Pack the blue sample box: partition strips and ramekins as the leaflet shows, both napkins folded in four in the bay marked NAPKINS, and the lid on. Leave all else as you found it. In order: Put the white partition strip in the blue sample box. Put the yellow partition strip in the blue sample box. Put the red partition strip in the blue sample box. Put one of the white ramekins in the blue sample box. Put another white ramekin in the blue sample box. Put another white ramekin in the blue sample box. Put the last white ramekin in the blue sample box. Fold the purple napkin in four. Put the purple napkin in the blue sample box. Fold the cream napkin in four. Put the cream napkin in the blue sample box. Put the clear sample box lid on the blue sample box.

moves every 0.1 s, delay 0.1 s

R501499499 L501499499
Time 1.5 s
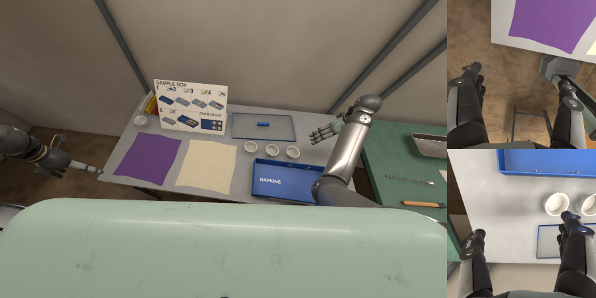C561 R634661349500600500400500503126t500425645i523574647m500574647r477574647e586623275 L358644301500600500600500497126t500576645i523426647m500426647r477426647e376503269

Lt500496500i500504500m500504500r500504500
L500497499t500493500i500508500m500508500r500508500
R500500499 Lt500490500i500510500m500510500r500510500
Lt500489500i500510500m500510500r500510500
Lt500491500i500510500m500510500r500510500
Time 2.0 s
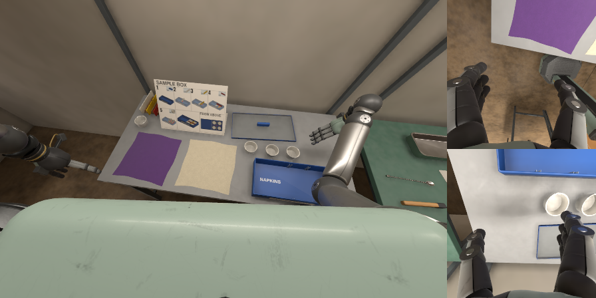C561 R634661349501600500400501503126t500425645i523574647m500574647r477574647e586623275 L358643301500600500600500497114t500567645i523436647m500436647r477436647e376502269

Lt500493500i500510500m500510500r500510500
Lt500494500i500511500m500511500r500511500
Lt500494500i500511500m500511500r500511500
L501499498t500493500i500511500m500511500r500511500
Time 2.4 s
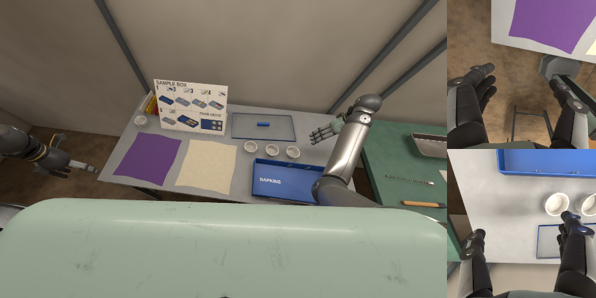C561 R634661349501600500400501503126t500425645i523574647m500574647r477574647e586623275 L358643301500600500600500497092t500558646i523448647m500448647r477448647e376503269

L501498497t500492499i500511500m500511500r500511500
Lt500491499i500511500m500511500r500511500
Lt500491500i500512500m500512500r500512500
L501499499t500490500i500512500m500512500r500512500
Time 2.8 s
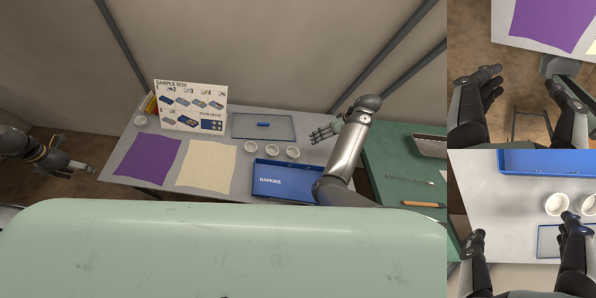C561 R634661349501600500400501503126t500425645i523574647m500574647r477574647e586623275 L358643300500600500600500497071t500550645i523462647m500462647r477462647e376502269

Lt500490500i500512500m500512500r500512500
Lt500490500i500512500m500512500r500512500
Lt500490500i500506500m500506500r500506500
Lt500489500i500506500m500506500r500506500
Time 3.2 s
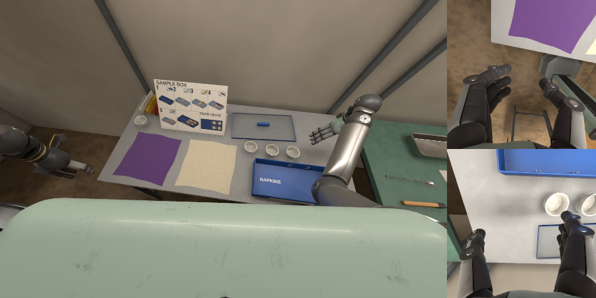C561 R634661349501600500400501503126t500425645i523574647m500574647r477574647e586623275 L358643300500600500600500497046t500539645i523476647m500476647r477476647e376502269

Lt500488500
Lt500488500
Lt500495499i500504499m500504499r500504499
Li500501500m500501500r500501500
